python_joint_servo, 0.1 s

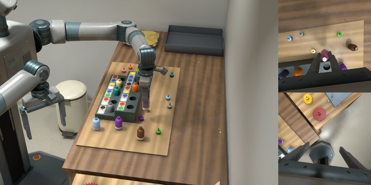R joints 104 56 -80 129 -70 102 -71, 440 -266 248, 0 0 -100, -54 -84 0, 128. L joints 85 37 -80 92 86 -97 69, 657 214 112, 1 0 -100, 24 -97 0, 33. Torso joints 643. Base. Camera 1209 -1159 1211, -32 75 -57, 92 40 0
right.servo_j([1.822, 0.976, -1.393, 2.258, -1.216, 1.772, -1.244])
right.gripper.move(0.128)
left.servo_j([1.489, 0.639, -1.401, 1.610, 1.498, -1.689, 1.204])
left.gripper.move(0.033)
torso.move(0.643)
base.move(0.000, 0.000, 0.000)

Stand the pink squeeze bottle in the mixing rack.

left.servo_j([1.499, 0.738, -1.368, 1.844, 1.556, -1.734, 1.344])
left.gripper.move(0.031)
